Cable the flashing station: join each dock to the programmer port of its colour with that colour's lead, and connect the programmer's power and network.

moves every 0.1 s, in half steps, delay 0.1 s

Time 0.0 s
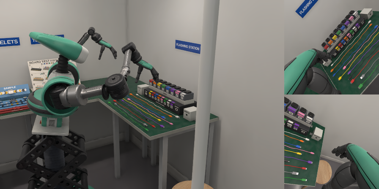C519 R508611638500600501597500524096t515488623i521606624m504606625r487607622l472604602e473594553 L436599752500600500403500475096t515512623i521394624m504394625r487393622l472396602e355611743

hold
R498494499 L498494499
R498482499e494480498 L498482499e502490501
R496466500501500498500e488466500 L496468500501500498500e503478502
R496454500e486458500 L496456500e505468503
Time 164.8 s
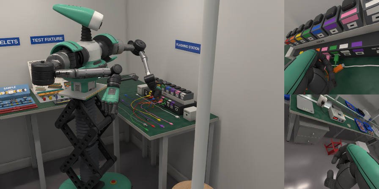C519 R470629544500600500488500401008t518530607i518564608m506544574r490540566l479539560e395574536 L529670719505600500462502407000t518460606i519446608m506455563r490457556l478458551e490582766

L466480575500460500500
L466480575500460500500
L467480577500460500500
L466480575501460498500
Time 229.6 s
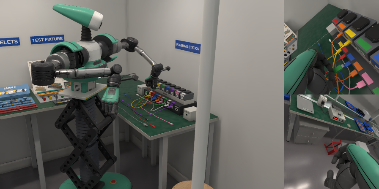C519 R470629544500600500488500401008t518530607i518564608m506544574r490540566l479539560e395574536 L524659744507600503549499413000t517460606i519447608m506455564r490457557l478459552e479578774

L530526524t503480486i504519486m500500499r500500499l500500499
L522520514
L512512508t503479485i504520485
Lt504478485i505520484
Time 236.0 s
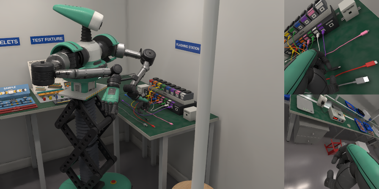C519 R470629544500600500488500401008t518530607i518564608m506544574r490540566l479539560e395574536 L503677662501600500425501434008t518469606i518437607m506456574r490460566l479461560e511594715

L497536486498526499500
L498528496500518500500
L500516500500512500500
L500508500
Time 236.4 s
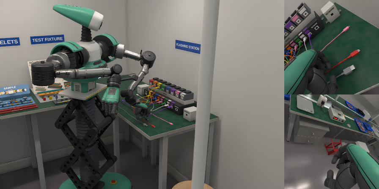C519 R470629544500600500488500401008t518530607i518564608m506544574r490540566l479539560e395574536 L503684659501600500415501448008t518469606i518437607m506456574r490460566l479461560e511596713

hold
hold
hold
L503508495
L506518487499498502500
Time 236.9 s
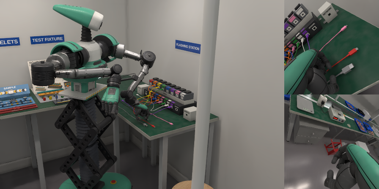C519 R470629544500600500488500401008t518530607i518564608m506544574r490540566l479539560e395574536 L503685659501600500414501449008t518469606i518437607m506456574r490460566l479461560e511596713

L508528484
L507532485
L504528491
L500518496
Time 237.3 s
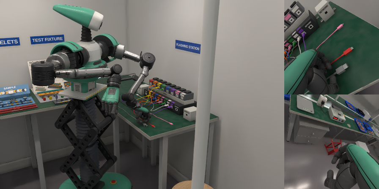C519 R470629544500600500488500401008t518530607i518564608m506544574r490540566l479539560e395574536 L504691656500600499414500448008t518469606i518437607m506456574r490460566l479461560e510599710

L500508500
hold
Li500500501
hold
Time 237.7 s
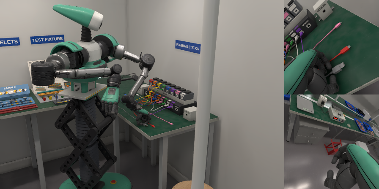C519 R470629544500600500488500401008t518530607i518564608m506544574r490540566l479539560e395574536 L504692656501600499414500448007t518469606i518437607m506456574r490460566l479461560e509600709

Lt499498500i500502501
Lt499495500i500504501
hold
Lt500497500i500505500
Li501505500
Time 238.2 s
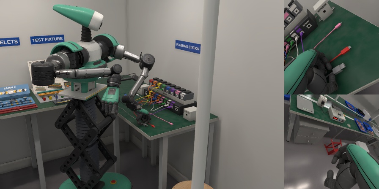C519 R470629544500600500488500401008t518530607i518564608m506544574r490540566l479539560e395574536 L505692656501600499414500448002t517465606i518439608m506456574r490460566l479461560e509600709

Lt501499500
Lt500498500i500505500
Lt500498500i500505500
Lt500498500
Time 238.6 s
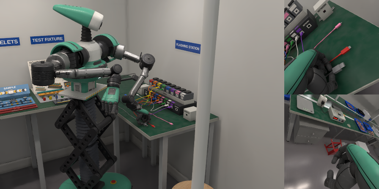C519 R470629544500600500488500401008t518530607i518564608m506544574r490540566l479539560e395574536 L505692656501600499414500448000t517463606i518443608m506456574r490460566l479461560e509600709

Lt500498500i500505500
Lt500497500
Lt500500499i500501500
Lt501491495i502509495m500500499r500500498l500500499
Lt503482488i504517488m500500497r500500497l501500497
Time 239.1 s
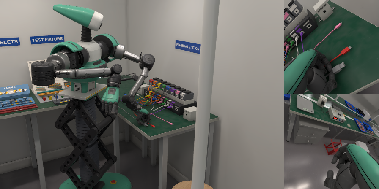C519 R470629544500600500488500401008t518530607i518564608m506544574r490540566l479539560e395574536 L504692656501600499414500448000t517461606i519445607m506456574r490460566l478461560e509600709

Lt504477484i505521484r500500497
Lm500500497r500500497l501499497
Lt503480486i504519487m500500497r500500497
L498502499t503483489i504517490m500500497r500500497l500500498
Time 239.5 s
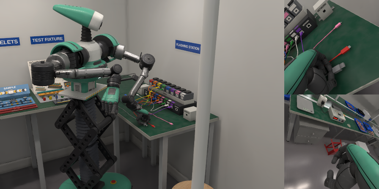C519 R470629544500600500488500401008t518530607i518564608m506544574r490540566l479539560e395574536 L504692656501600499414500448000t518459605i519446606m506456570r490460562l479460556e509600709

Lt502486491i503514492m500500497r500500497l500500498
Lt502488493i503512493m500500497r500499498l500500498
L498498499t502491495i502509495l500499499
L498492499500498500500t501494497i501507497m499500500r499498500
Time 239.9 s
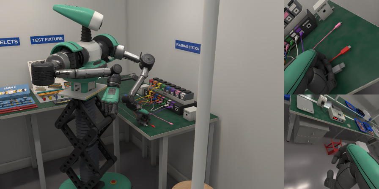C519 R470629544500600500488500401008t518530607i518564608m506544574r490540566l479539560e395574536 L504692656501600499414500448000t517460606i519446607m507456566r490460559l479460554e509600709

L498478499500494500500t501497498i501504499m500500502r499499501l500500501
L500466500500488500500m500500503r500500502l500501502
L503454499500478500500m500500503r500500502
L505452496501470498500r500500502l501501502
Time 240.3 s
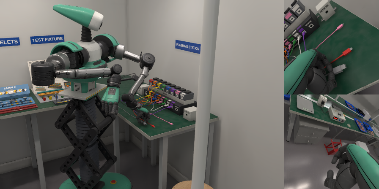C519 R470629544500600500488500401008t518530607i518564608m506544574r490540566l479539560e395574536 L504687656501600499418500443000t518461606i519446608m506456568r490459561l478460555e510598710

L514462490501464498500m500500502
L524478482499460497500
L535498472498458499500
L541512469501458498500t500495497i500505497
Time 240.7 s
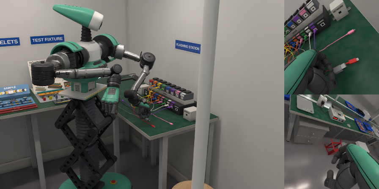C519 R470629544500600500488500401008t518530607i518564608m506544574r490540566l479539560e395574536 L508681654502600499435500424000t518461606i519447608m506456571r490459562l479461556e510598707

L545516479501460498500
L543514497499460497500t501493497i501506497m500500499
L542504520499460497500t501493496i501507496l500499499
L539496539498460499500t501492496r500500499e505490522
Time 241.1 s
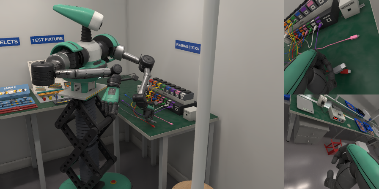C519 R470629544500600500488500401008t518530607i518564608m506544574r490540566l479539560e395574536 L516684650504600500460501409000t517461606i519446608m506456570r490459562l479461556e508601704

L539492551499460497500i502508495m500500499e509478530
L538490555499458497500t502491495i502509495e508480536
L537490557499458497500t502490494i502509494m500500499
L536488559499458497500i500510494m500500499r500500499l500500499
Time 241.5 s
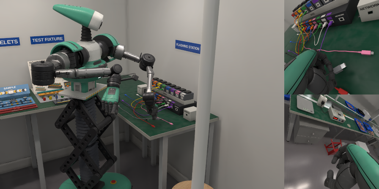C519 R470629544500600500488500401008t518530607i518564608m506544574r490540566l479539560e395574536 L524682661505600500488501401000t518461606i521447608m506456569r490459561l479460556e510598711

L534488558499460497500t501489493i500510493m500500499
L535488556500460500500i500511493m500500497r500499498l500499498
L537488557500460500500r500499497l501499498
L537490557501460498500m500500497l501499498
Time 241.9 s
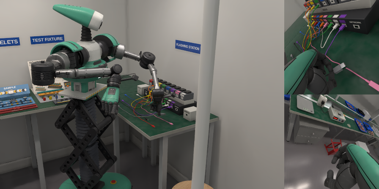C519 R470629544500600500488500401008t518530607i518564608m506544574r490540566l479539560e395574536 L533679674506600501520500402000t518461606i520447608m506456566r490458559l478459554e510597719

L537490557499460497500m500500497r500499497l500499498
L536492554499462497500
L539500551499468497500
L539510547501474498500m500499499l500500499
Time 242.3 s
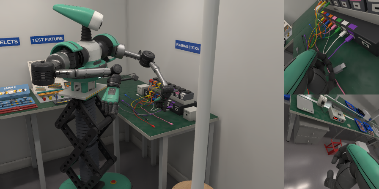C519 R470629544500600500488500401008t518530607i518564608m506544574r490540566l479539560e395574536 L540678684507600502543499410000t518461606i520447608m506456564r490457557l478458552e509596725

L538518537500484500500
L536522528
L529522518t502487492i502512492
L518516512501500498500
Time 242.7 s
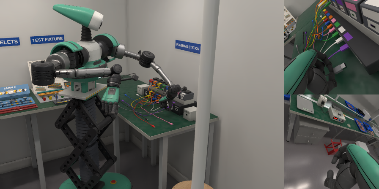C519 R470629544500600500488500401008t518530607i518564608m506544574r490540566l479539560e395574536 L547682691506600503551499414000t518461606i520447608m506455563r490457556l478458551e509598724

L508508505i502512492
hold
hold
hold
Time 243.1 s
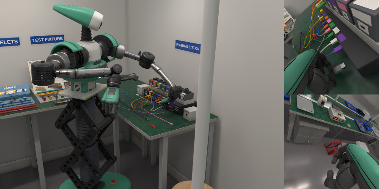C519 R470629544500600500488500401008t518530607i518564608m506544574r490540566l479539560e395574536 L549684692507600503551499414000t517460606i519447608m506455563r490457556l478458551e509598723

L504498500
L508498503502502501500
L511498505
L513500506503504502500
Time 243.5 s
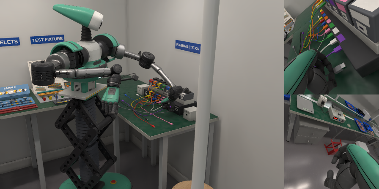C519 R470629544500600500488500401008t518530607i518564608m506544574r490540566l479539560e395574536 L550683692507600504551500414000t517460606i519447608m506455563r490457556l478458551e509598722

L515500507
L513500506
L512498508
L510498507
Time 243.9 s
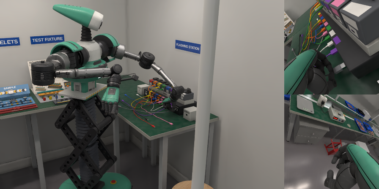C519 R470629544500600500488500401008t518530607i518564608m506544574r490540566l479539560e395574536 L553683694506600505549501413000t517460606i519447608m506455563r490457556l478458551e509598720

L508498505
L507500504
Lt503485491i503514490
Lt503483489i504516489
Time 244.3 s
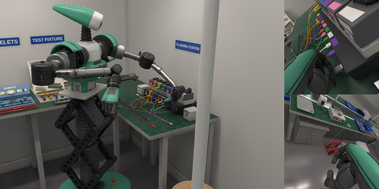C519 R470629544500600500488500401008t518530607i518564608m506544574r490540566l479539560e395574536 L554683695506600505549501413000t517460606i519447608m506455563r490457556l478458551e509598720

Lt503481487i504518487
Lt504479485i505520485
Lt504477483i505522483
L505500503i505522482
L507500504
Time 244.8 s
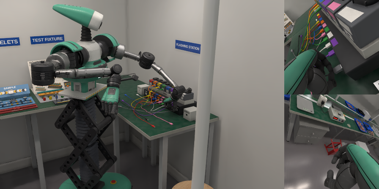C519 R470629544500600500488500401008t518530607i518564608m506544574r490540566l479539560e395574536 L554683695506600505549501413000t517460606i519447608m506455563r490457556l478458551e509598720

L511500505t504477483
L513500506
L516498508
L517498511
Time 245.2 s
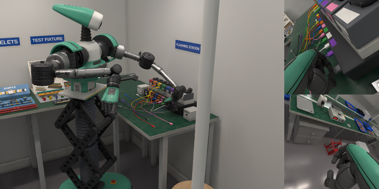C519 R469629544500600500488500401008t518530607i518564608m506544574r490540566l479539560e395574536 L555683695506600505549502413000t517460606i519446609m506455563r490457556l478458551e509599719

L517500511
L515500507
hold
hold
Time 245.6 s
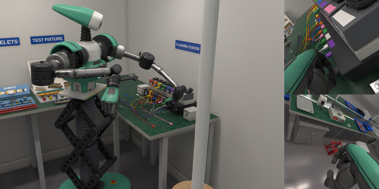C519 R469629544500600500488500401008t518530607i518564608m506544574r490540566l479539560e395574536 L556683695506600505549502413000t517459607i519446609m506455563r490457556l478458551e509599718

Lt505477482i506523481
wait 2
Lt504483488i504516487m500500502r500501502l500501501
L511498505t502497496i501503495m500500505r500503504l501501503
L509498504t501508501i499493499m500502508r500502506l501502507
L505498503t501511502i499491500m500501508l501501504
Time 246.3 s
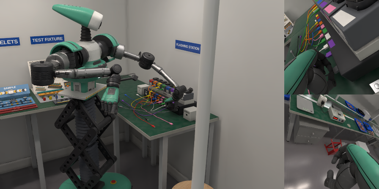C519 R470629544500600500488500401008t518530607i518564608m506544574r490540566l479539560e395574536 L557683695506600505549502413000t517460605i519444607m507456568r490460560l479460554e509599718

L502498501t500512503i499492500m500500506r500500503
L497498501t500505500i499494500m500500502r500500502l500500502
L494496498t500500499i500499500m500500502r500500502
L492492497i500501500r500500502
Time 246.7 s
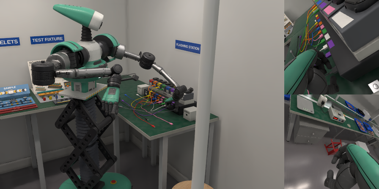C519 R470629544500600500488500401008t518530607i518564608m506544574r490540566l479539560e395574536 L557683695506600505549501413009t518470607i518435608m507457573r490460564l479460558e510598719

L492484495500504500500t500499499r500500502l500500501
L487478491500508500500
L480474487500518500500i500501500
L473474483499526502500l500501501
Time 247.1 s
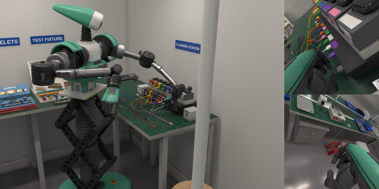C519 R470629544500600500488500401008t518530607i518564608m506544574r490540566l479539560e395574536 L554679694507600505544501410007t518469606i518437608m507457574r490460566l478460559e510596723

L470478476501534503500
L473486471501538503500
L481492464501540503500
L487496458501540503500
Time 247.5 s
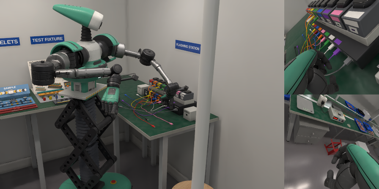C519 R470629544500600500488500401008t518530607i518564608m506544574r490540566l479539560e395574536 L548676688506600503520502402007t517469606i518437608m507457574r490460566l478461560e510593725

L492496454499542502500
L493498452499542502500
L494498453499540502500
L493500452501540503500
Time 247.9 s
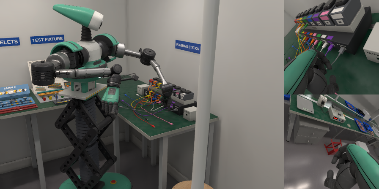C519 R470629544500600500488500401008t518530607i518564608m506544574r490540566l479539560e395574536 L547675677505600501487502401007t517469606i518437608m507457574r490460566l478461560e511592721

L494500453501542503500
L494500453499542502500
L495500456499540502500
L494502461501540503500
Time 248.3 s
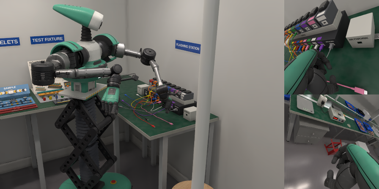C519 R470629544500600500488500401008t518530607i518564608m506544574r490540566l479539560e395574536 L545676669504600501462502407007t517469606i518437608m507457574r490460566l478461560e512591718

L497508467501542503500
L498516477499542502500
L498524489499540502500
L499528497499540502500
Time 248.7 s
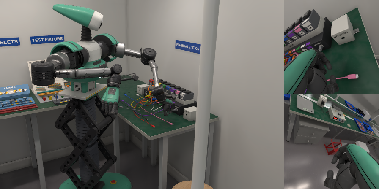C519 R470629544500600500488500401008t518530607i518564608m506544574r490540566l479539560e395574536 L545679664502600500434502424007t517469606i518437608m507457574r490460566l478461560e512591717

L500528500499536502500
L500524500499532502500
L500518500499524502500
L499512502499516502500
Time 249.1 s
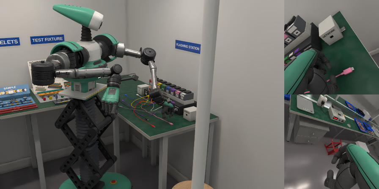C519 R470629544500600500488500401008t518530607i518564608m506544574r490540566l479539560e395574536 L545684664501600500421501439007t517469606i518437608m507457574r490460566l478461560e511591719

L499504502500508500500
hold
hold
L501500498
hold
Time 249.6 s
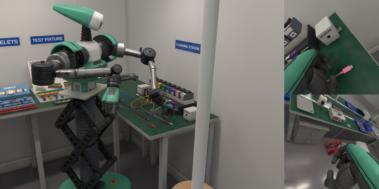C519 R470629544500600500488500401008t518530607i518564608m506544574r490540566l479539560e395574536 L545684664501600500419501441007t517469606i518437608m507457574r490460566l478461560e511591720

L500500500
L500500500
L503510495499502502500
L508520491499504502500
L509530489500504500500
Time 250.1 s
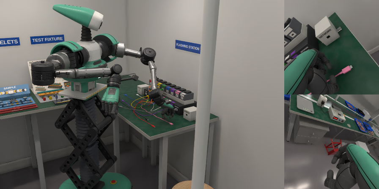C519 R470629544500600500488500401008t518530607i518564608m506544574r490540566l479539560e395574536 L546686663500600499418500443007t517469606i518437608m507457574r490460566l478461560e511592719

L509534489500504500500
L505528492
L502518497
hold
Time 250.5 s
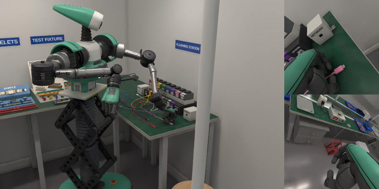C519 R470629544500600500488500401008t518530607i518564608m506544574r490540566l479539560e395574536 L547692661500600499417500444007t517469606i518437608m507457574r490460566l478461560e511595716

L497504501
hold
Li500500501
Lt500498500i500502501
Lt500495500i500504501
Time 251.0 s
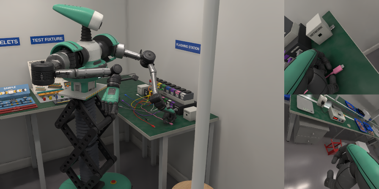C519 R470629544500600500488500401008t518530607i518564608m506544574r490540566l479539560e395574536 L547692661501600499417500444006t518468606i518438607m507457574r490460566l478461560e511595716

hold
Li501505500
Li501505500
Lt500499500
